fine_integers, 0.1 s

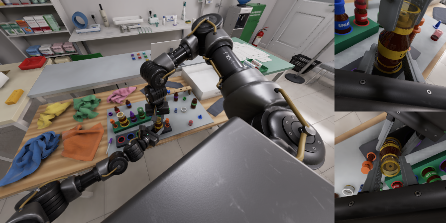R 430 -212 121, 1 1 -100, 45 90 1, 33. L 429 -208 52, 37 -87 -32, -92 -39 -1, 46. Base. Head -36 51. Camera 112 -44 636, 51 -37 -78, -59 -81 0
43000,-21206,12050,7181,30545,217,3276,42874,-20776,5169,17753,-11840,12865,4613,0,0,0,-6269,8899

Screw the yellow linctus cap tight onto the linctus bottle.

42603,-21268,11734,7166,30587,31,2250,42879,-20600,5151,17732,-11720,12817,3457,-1,0,-2,-6262,8900
